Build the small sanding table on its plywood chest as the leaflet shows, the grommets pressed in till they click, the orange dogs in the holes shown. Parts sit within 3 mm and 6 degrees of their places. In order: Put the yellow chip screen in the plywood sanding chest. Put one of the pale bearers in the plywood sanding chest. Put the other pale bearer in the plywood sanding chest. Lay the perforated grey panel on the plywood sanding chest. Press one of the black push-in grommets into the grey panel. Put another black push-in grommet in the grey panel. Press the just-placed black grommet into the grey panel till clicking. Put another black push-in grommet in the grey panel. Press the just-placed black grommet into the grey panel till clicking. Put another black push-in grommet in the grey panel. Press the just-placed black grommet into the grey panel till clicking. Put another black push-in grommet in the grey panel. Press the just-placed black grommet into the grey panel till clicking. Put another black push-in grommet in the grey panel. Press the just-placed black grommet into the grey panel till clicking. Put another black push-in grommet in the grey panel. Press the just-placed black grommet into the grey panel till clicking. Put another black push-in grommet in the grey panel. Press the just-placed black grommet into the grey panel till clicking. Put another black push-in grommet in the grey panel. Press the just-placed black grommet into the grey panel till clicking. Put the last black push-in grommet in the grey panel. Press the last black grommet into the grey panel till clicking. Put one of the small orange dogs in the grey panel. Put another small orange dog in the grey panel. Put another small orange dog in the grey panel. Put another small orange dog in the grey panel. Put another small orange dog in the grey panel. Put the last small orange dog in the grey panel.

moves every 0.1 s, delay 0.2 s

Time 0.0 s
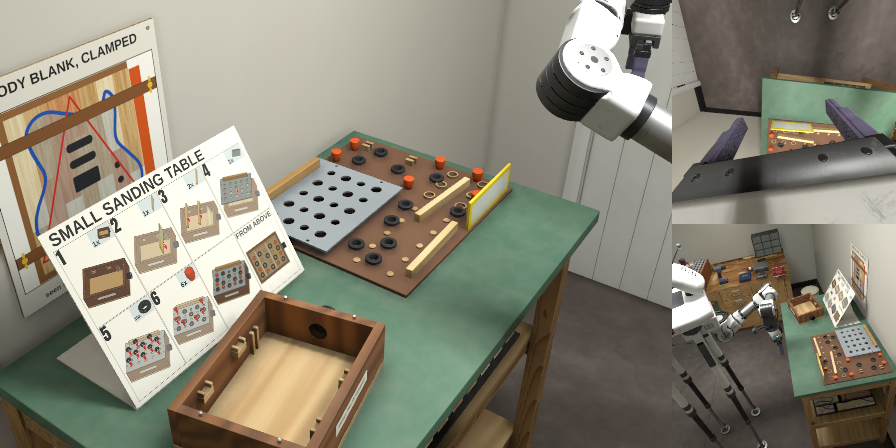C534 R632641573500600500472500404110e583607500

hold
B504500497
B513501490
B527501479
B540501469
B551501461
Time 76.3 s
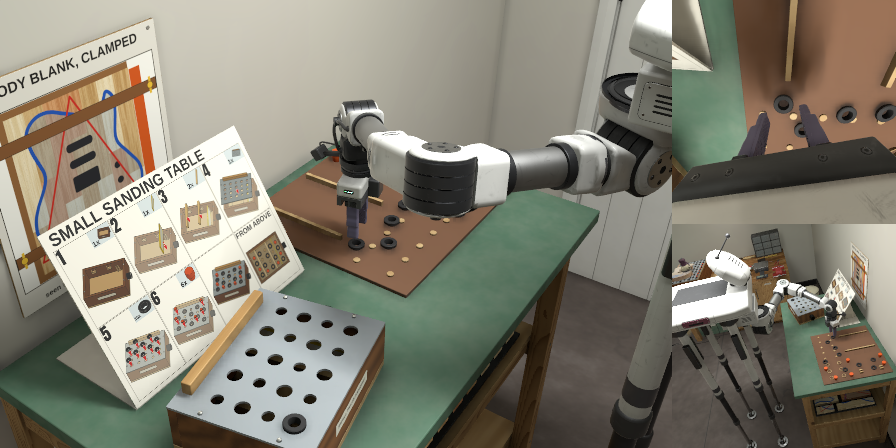C534 R511711558500600501533499594043e534630473

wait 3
R499504500
R499508500
R499514500
R499518499
R500516499
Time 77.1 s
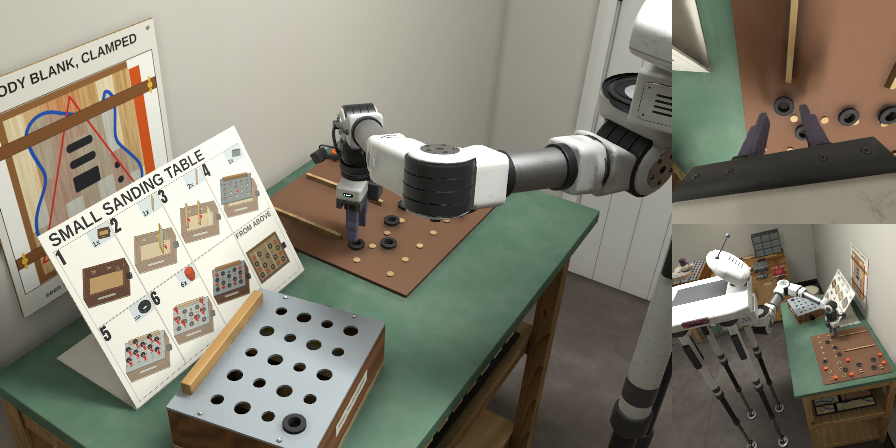C534 R510714558500600501533499594043e534632473

R500511500
R500506501
R500502500
hold
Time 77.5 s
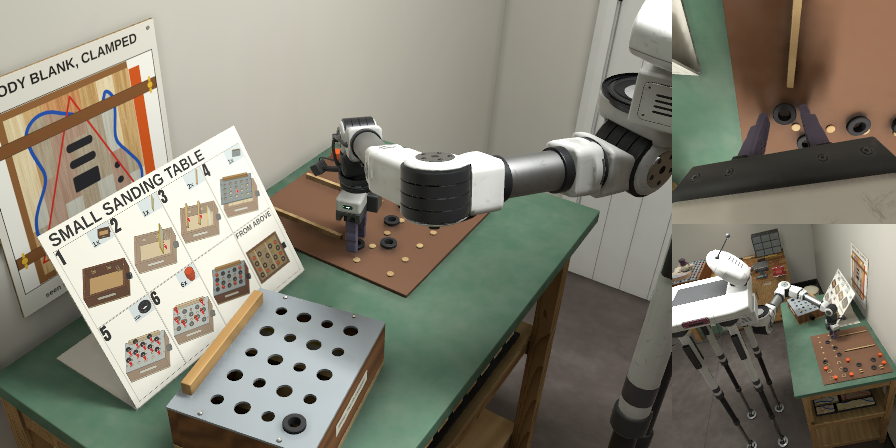C534 R510719558500600501533499594043e533635474

R500499500500500500460
R500500500500500500460
R500500500500500500460
hold
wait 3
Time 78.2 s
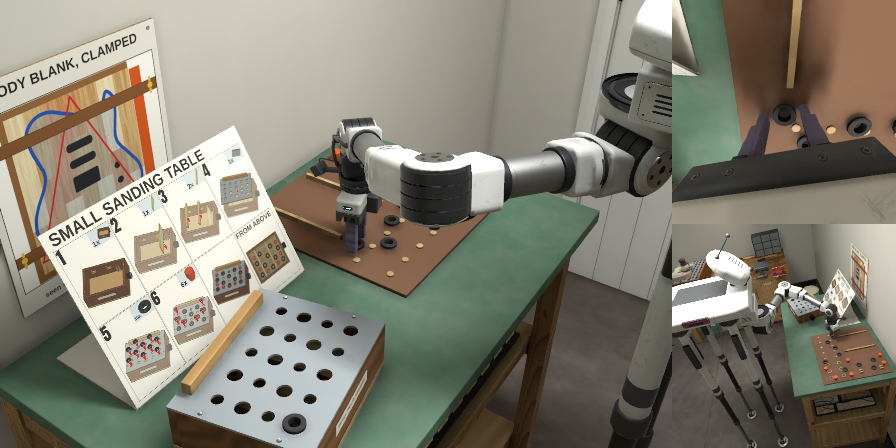C534 R510719558500600501533499594043e533635474

R500500500500500500464
hold
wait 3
R500494500
R500488498
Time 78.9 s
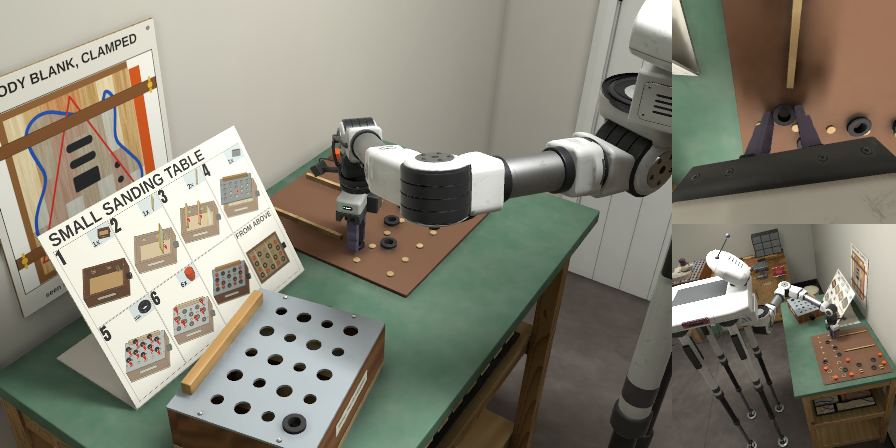C534 R510719558500600501533499594031e533635474

R498485488
R496485477
R495485465
R494484456
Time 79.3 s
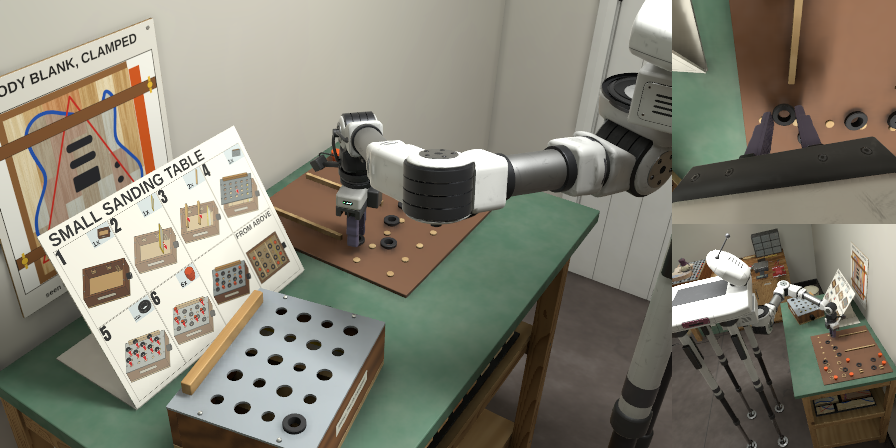C534 R510714555500600501533499594031e536631469

R493484451
R494485450
R493485450
R493484449
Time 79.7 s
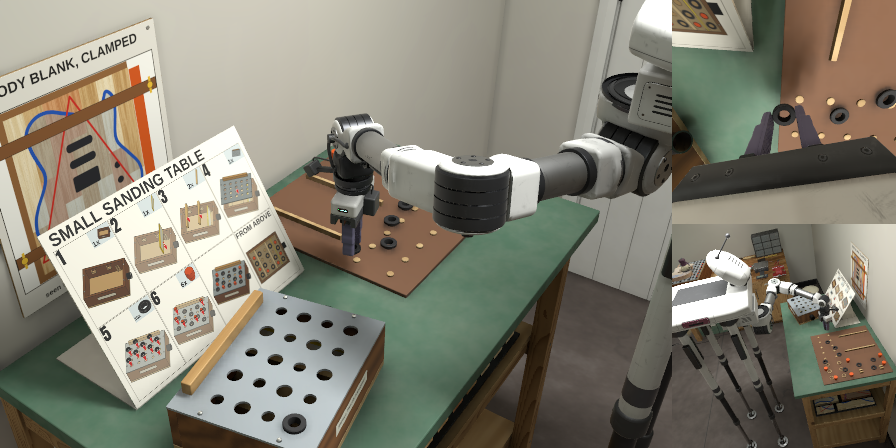C534 R507707536500600501533499594031e547626454

R493484450
R493484450
R493485450499500500500
R493485450e527497482
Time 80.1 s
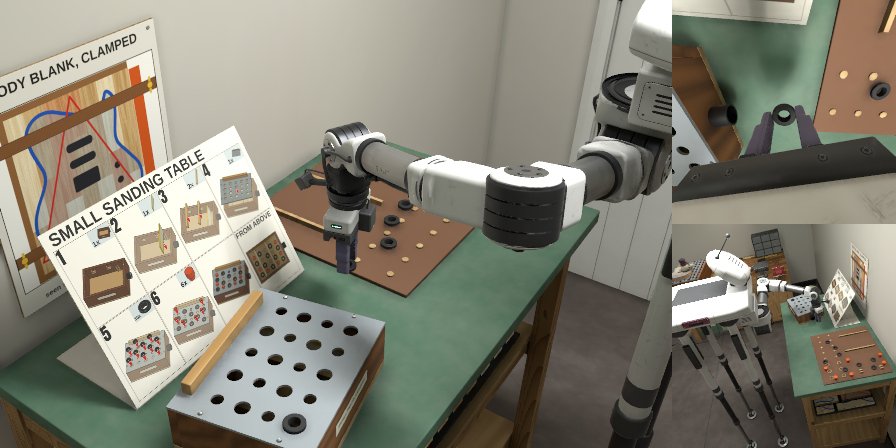C534 R504700512500600501533499594031e561623443

R493487450e526500483
R493490449
R493494449
R493498448
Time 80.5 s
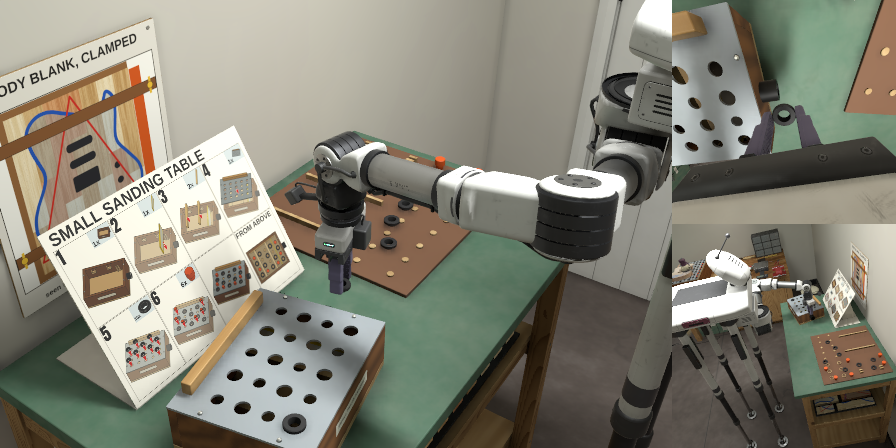C534 R501695493500600501533499594031e573622436

R493500448
R493500449
R493499451
R493500455
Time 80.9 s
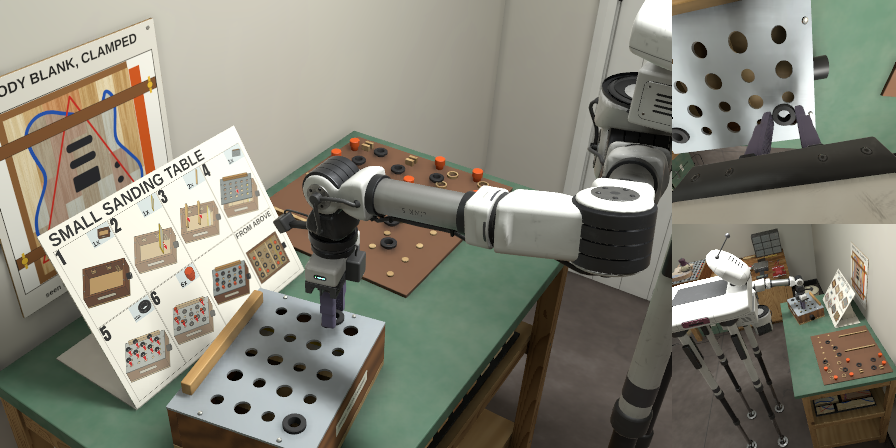C534 R498694470500600501533499594031e580624431

R495503466
R497506478
R499507490
R500506497
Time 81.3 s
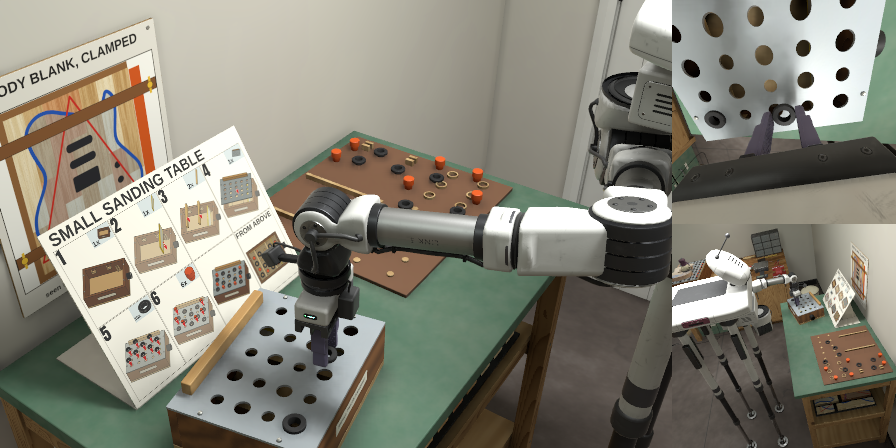C534 R496695453500600501533500594031e583626430

hold
R500501500
hold
hold
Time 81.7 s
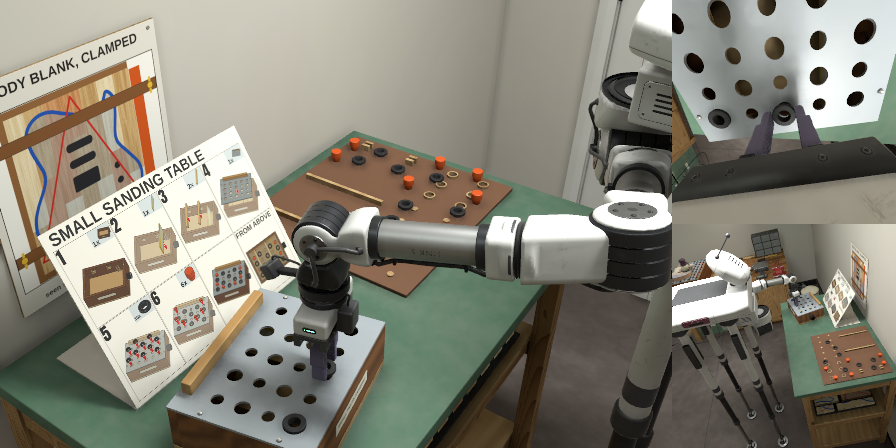C534 R496696452500600500533500594031e583626430

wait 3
R499502501
R499503501
R500505501
R500505501
R500505500
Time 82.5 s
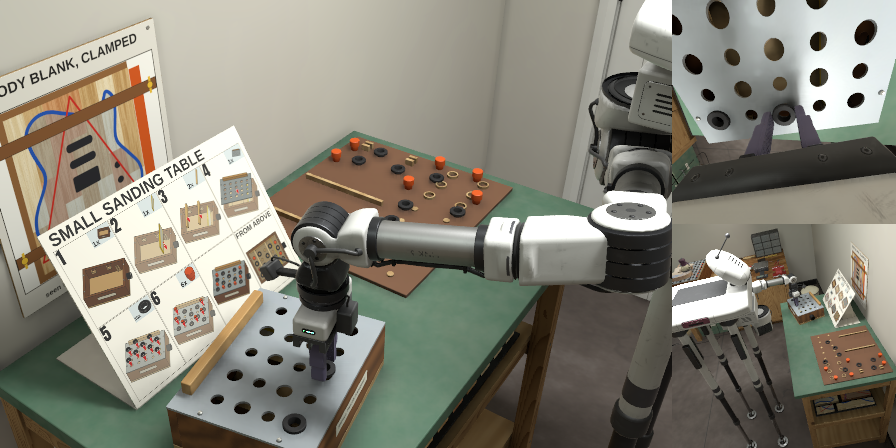C534 R496698452500600500533500594031e583627430

R500504500
hold
R500501500
hold
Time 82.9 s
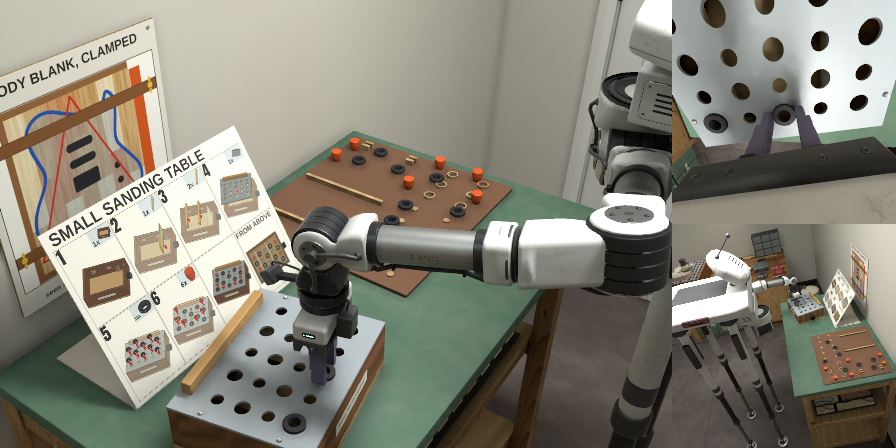C534 R496699452500600500533500594031e583628430

hold
R500501500500500500510
R500501500500500500506
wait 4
R500498500
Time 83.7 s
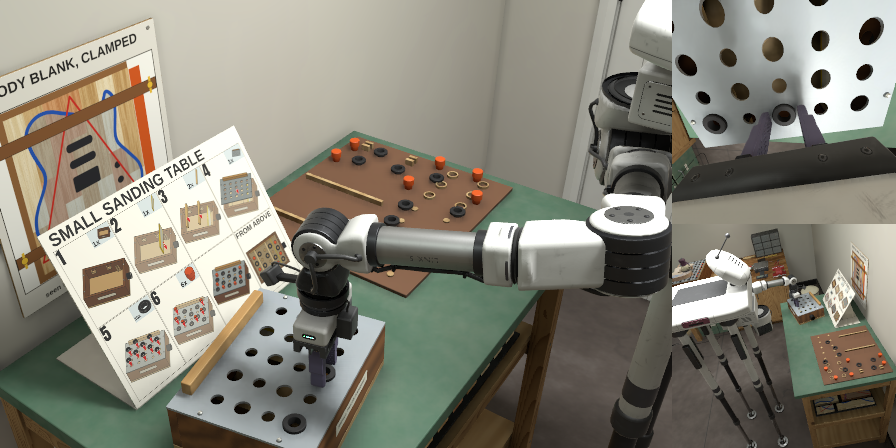C534 R496699452500600500533500594037e583628430

R500495500
R500494500500500500482
hold
hold
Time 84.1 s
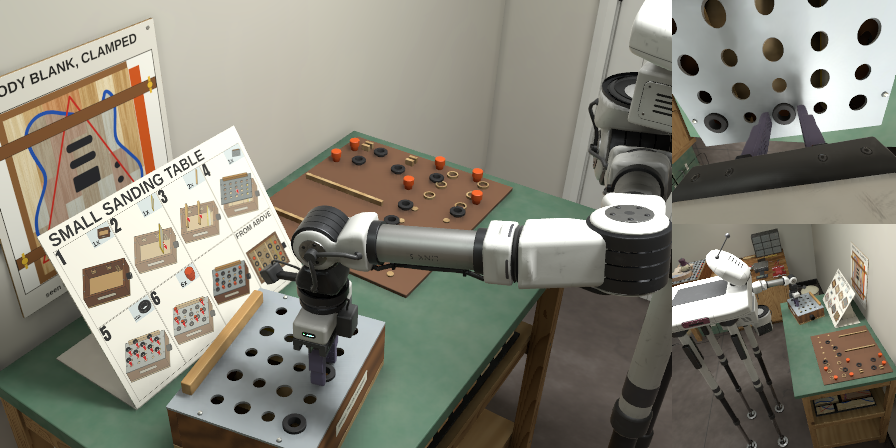C534 R496698452500600500533500594019e583627430

hold
R500502500
R500506500
R500509500
R500512500
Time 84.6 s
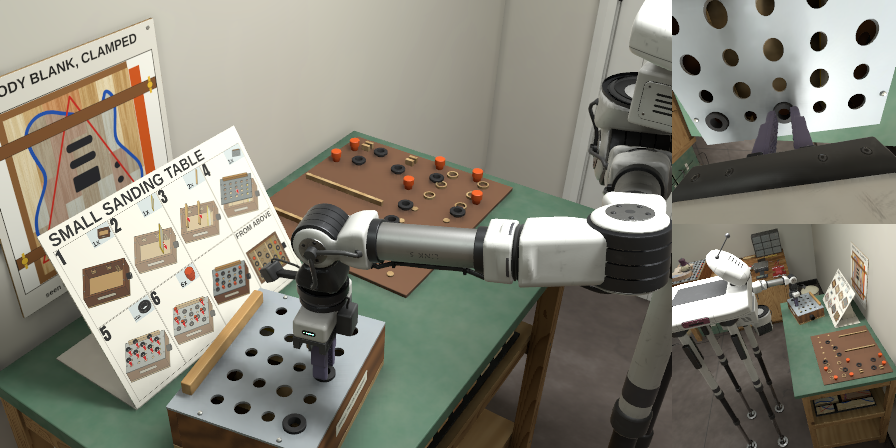C534 R496698452500600500533500594019e583627430

R500514500
hold
R500508500
R500501500
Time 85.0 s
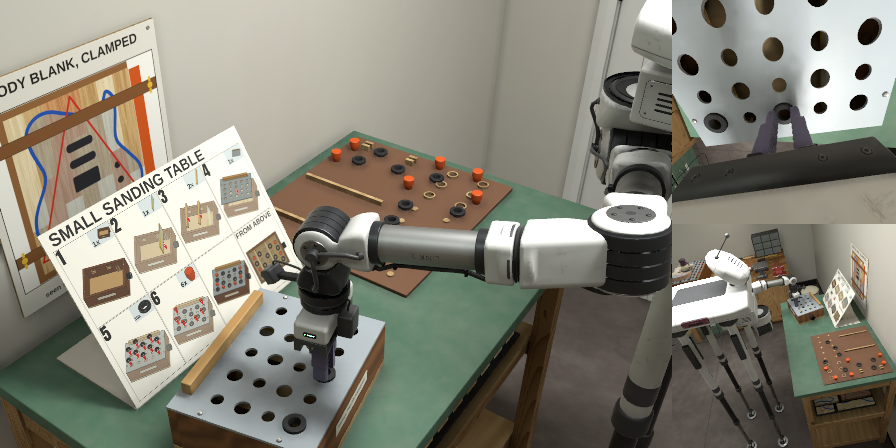C534 R496699452499600500533500594019e583628430

R500497500
R500496500
R500497500
hold
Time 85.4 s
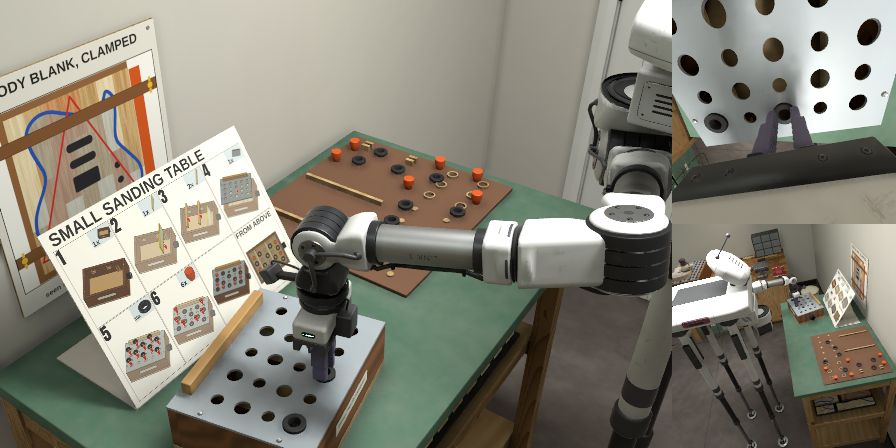C534 R496698452500600500533500594019e583627430

hold
R500495502
R501490505500501500524
R505491515500502500500
R509495528500503500500
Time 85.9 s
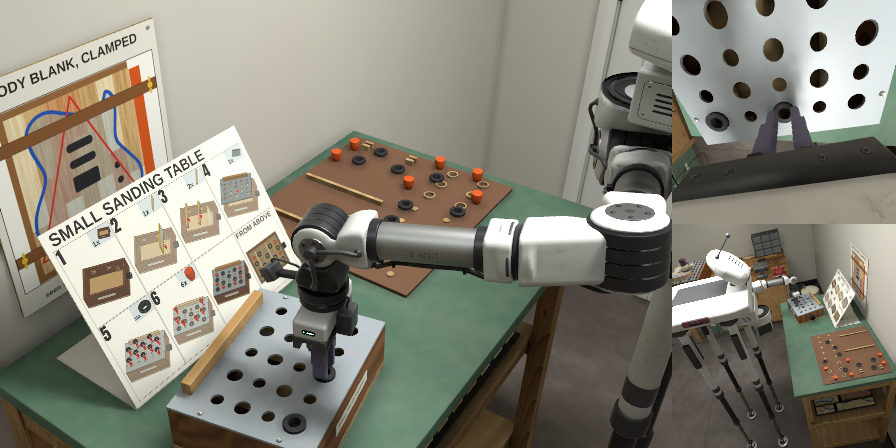C534 R496696453500600500533500594019e583626430

R512499541500505500500
R514501550500506500500
R515502554500506500500
R515502554500507500500
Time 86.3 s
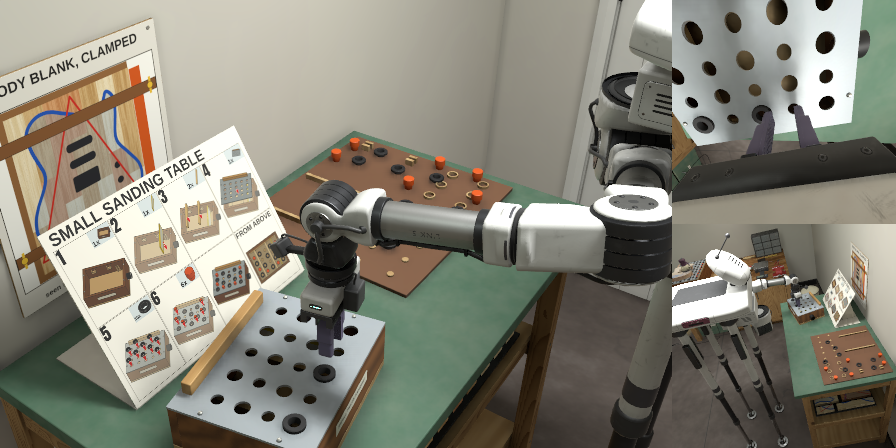C534 R500695466499600500539500592043e582623431

R515503554500507499500e482501508
R516504554500507499500
R516507554501506500500
R515508554501506500500
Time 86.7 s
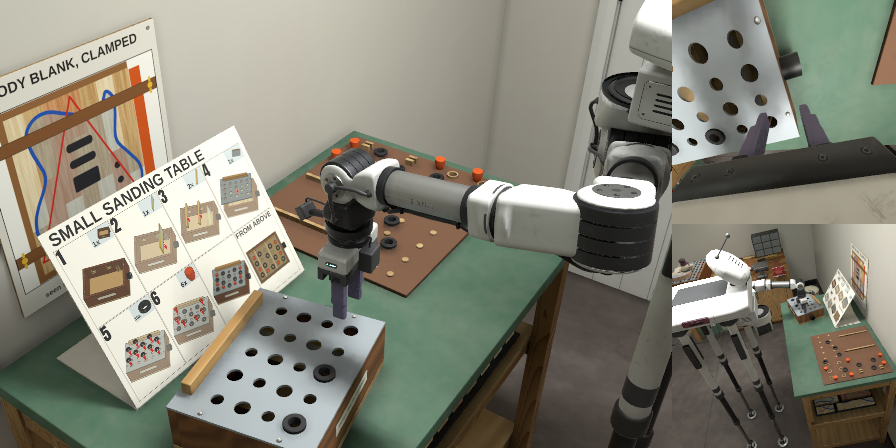C534 R506696490500600500548500588043e575623434

R515510554501507500500
R515511554500507500500
R515511553500506500500
R515511553500506500500
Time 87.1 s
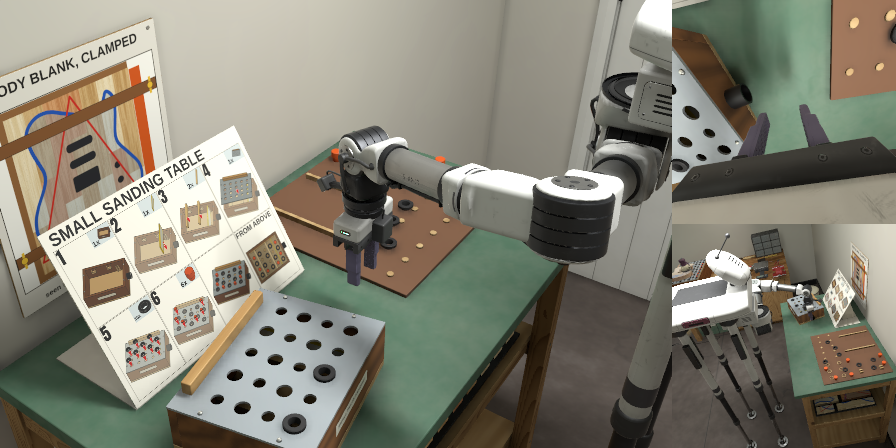C534 R513699513500600500556500583043e563623442

R516512553501506500500
R516512553501507500500
R515511553501507500500
R514511551500506500500
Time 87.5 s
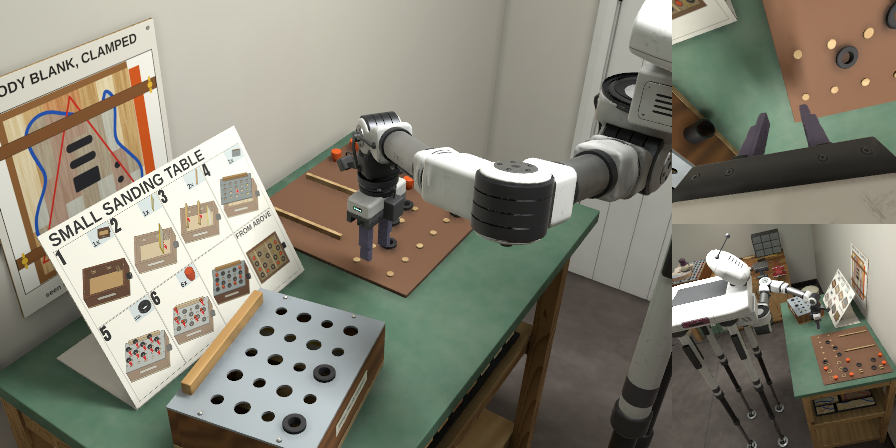C534 R520704536500600500563500577043e548625455

R512510543500505500500
R509509532501504500500
R505507518501502500500
R502505507e496508505
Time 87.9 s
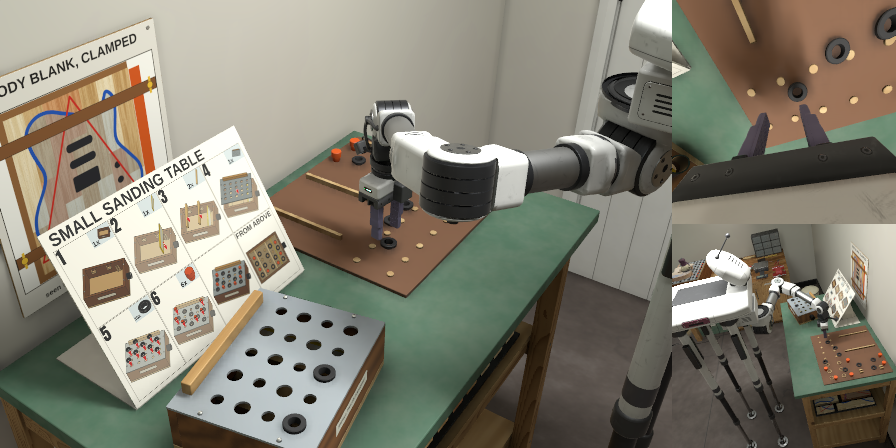C534 R525709556500600500570500572043e536628470

hold
R500501500
hold
hold
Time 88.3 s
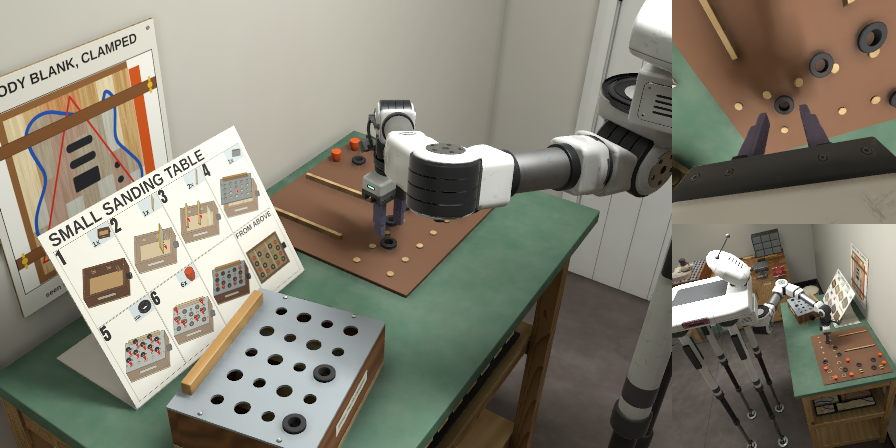C534 R526711559500600501571499571043e535630471

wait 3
R500504500
R500508500
R500514500
R500518499
R500517500
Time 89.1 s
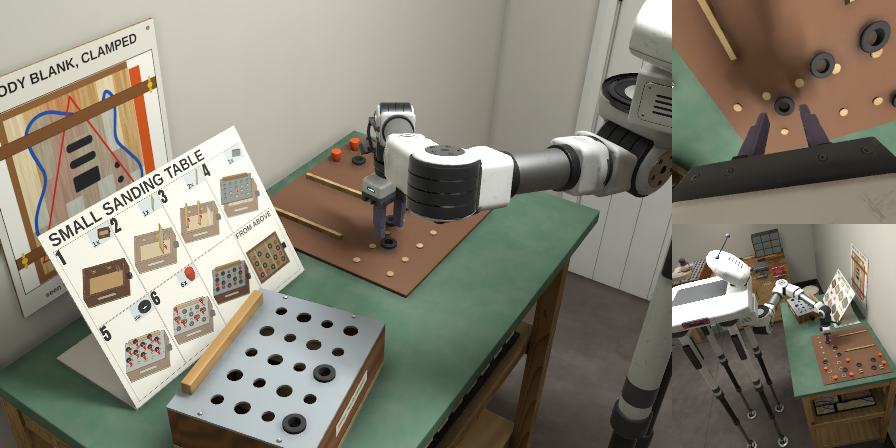C534 R526714559500600501571499571043e535632471

R500511500
R500505500
hold
hold
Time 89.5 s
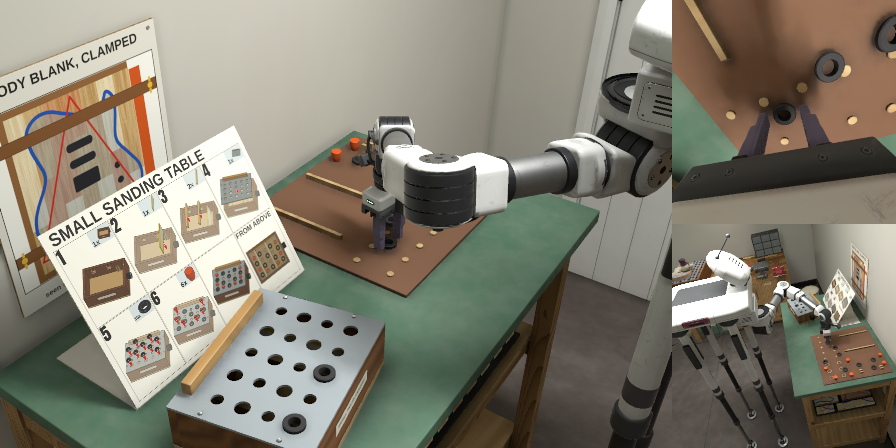C534 R526719559500600501571499571043e534634472

R500500500500500500460
R500500500500500500460
R500500500500500500460
hold
R500500500500500500468
hold
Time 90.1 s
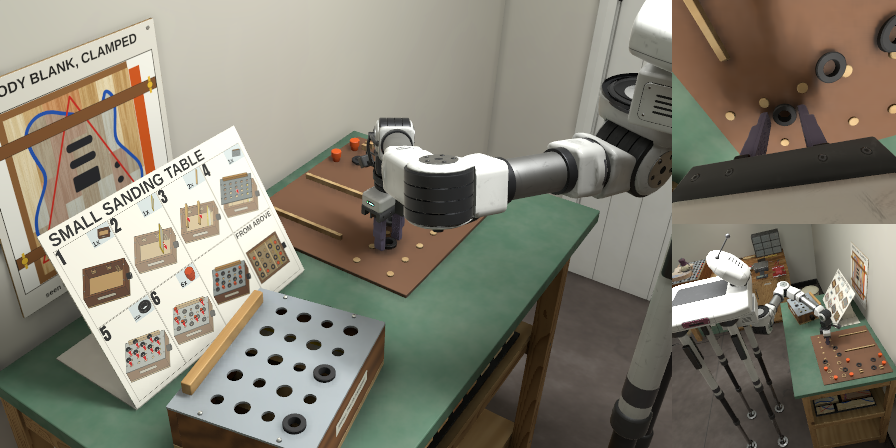C534 R526719559500600501571499571030e534634472

hold
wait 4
R500494500
R500488498
R497485488
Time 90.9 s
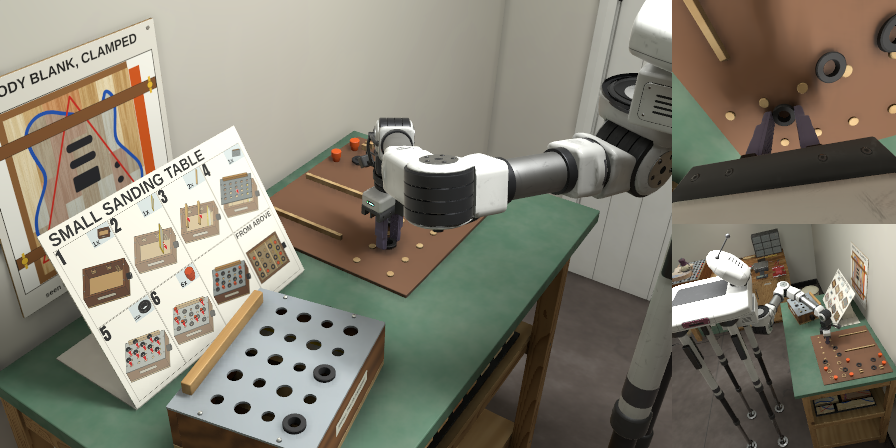C534 R526718559500600501571499571029e534634472

R494485477
R491485464
R489485455
R488485451
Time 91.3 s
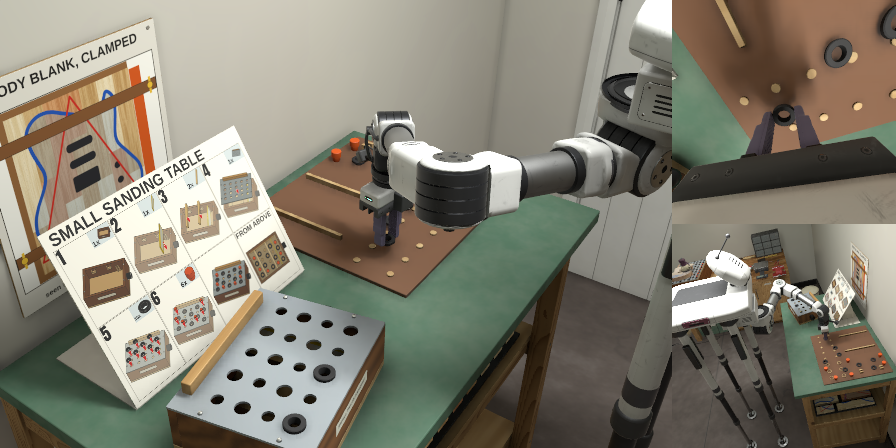C534 R524712550500600501571499571029e540629463

R489485451
R488485450
R488485450
R488485450499500500500
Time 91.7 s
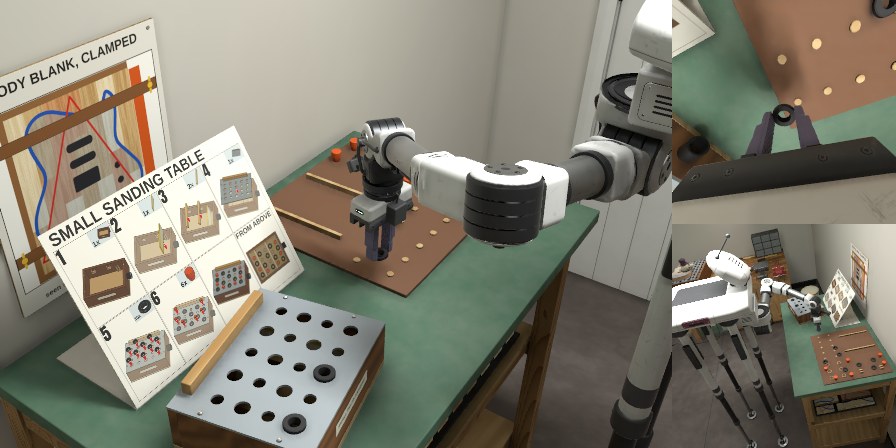C534 R518704526500600501571499571029e555625448

R488485450
R487485451
R488485451
R488486450
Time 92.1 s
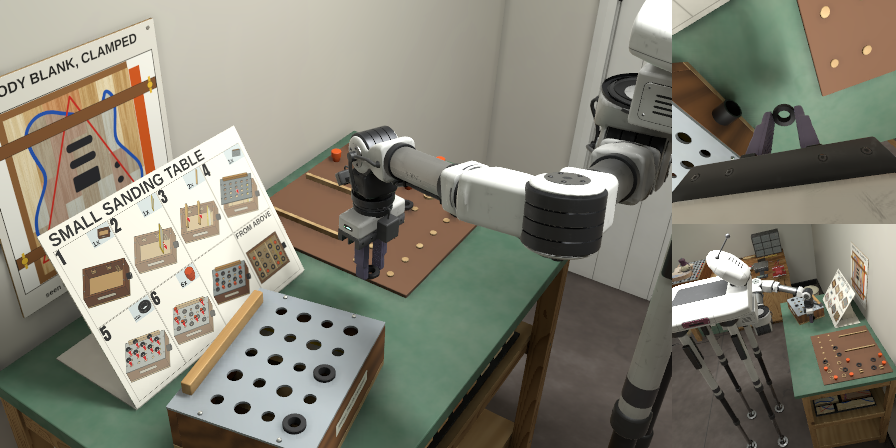C534 R514699507500600501571500571029e569622438

R488489450e525501487
R488493451e521504489
R489497455e516504492
R492502466e510504495
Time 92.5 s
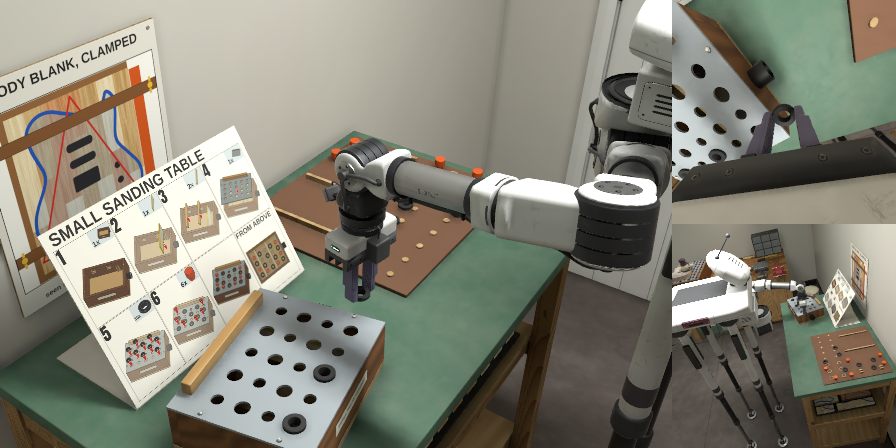C534 R508694486499600501571500571029e581622432

R494505479e505505497
R497506490
R499506496
hold
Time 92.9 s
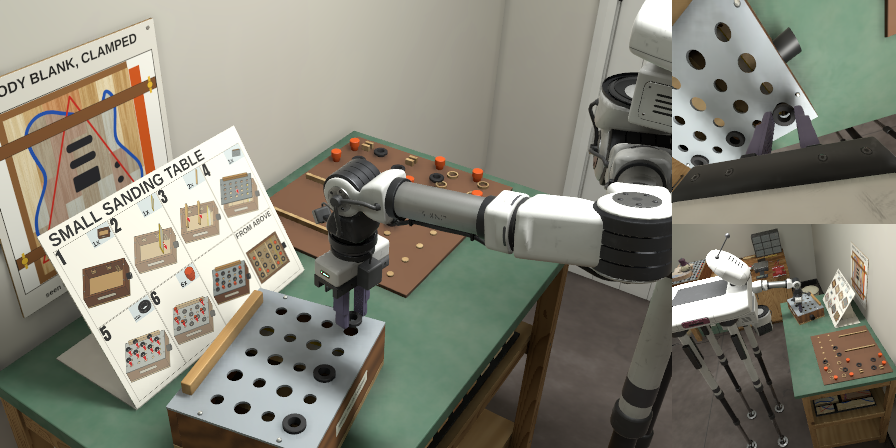C534 R506696475499600501571500571029e584624430

hold
R500500501
hold
hold
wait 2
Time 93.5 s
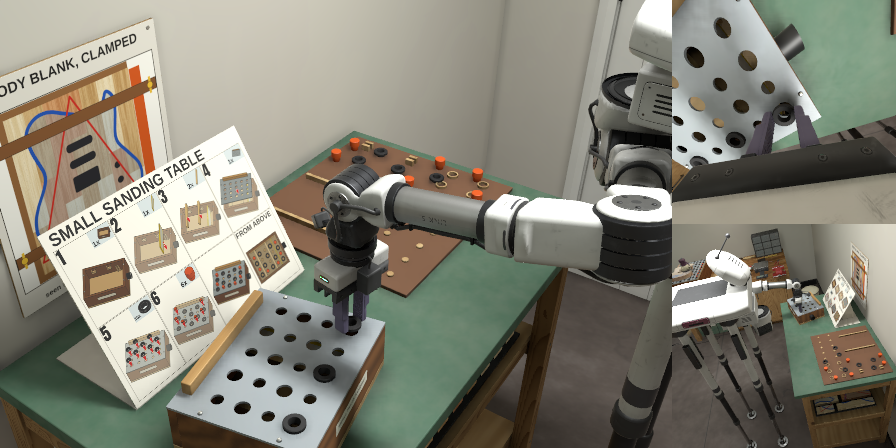C534 R506696475499600501571500571029e584624430

R500502501
R500504501
R500505501
R500505501
R500505500
R500505500
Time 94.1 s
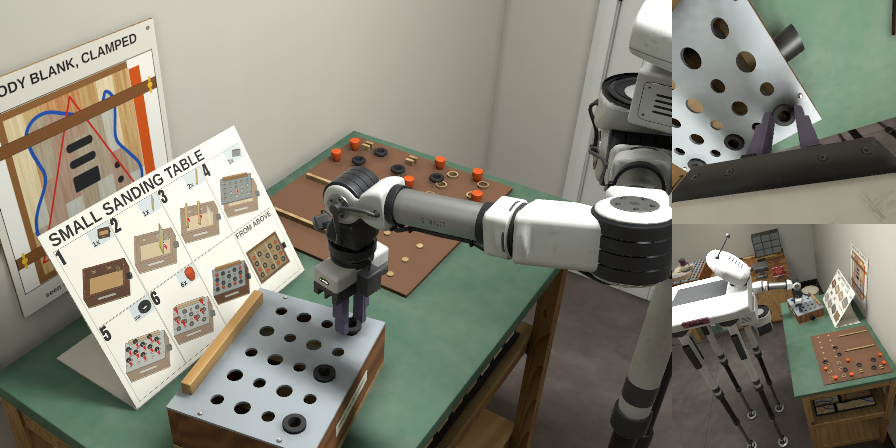C534 R506698476499600501571500571029e583625430

hold
hold
R500501500
R500498500
R500495500
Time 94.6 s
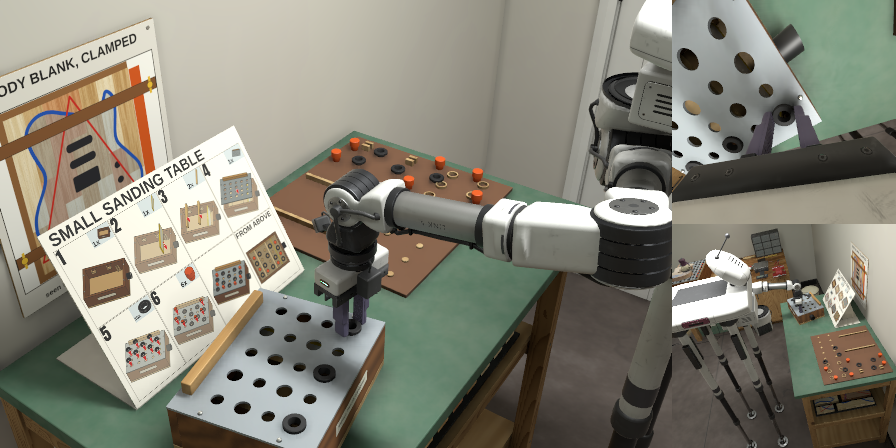C534 R506699476499600501571500571029e583625430

R500493499
R500495499
hold
hold
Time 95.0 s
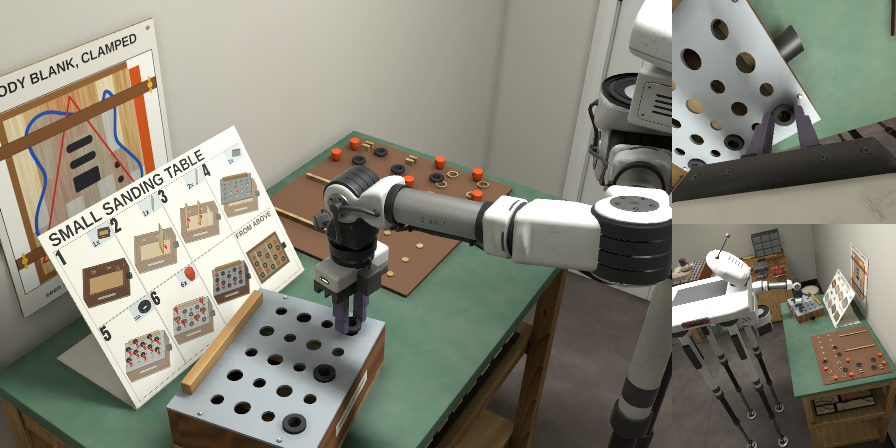C534 R506696476499600501571500571029e583624430

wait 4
R500502500
R500504500
R500505500
R500505500
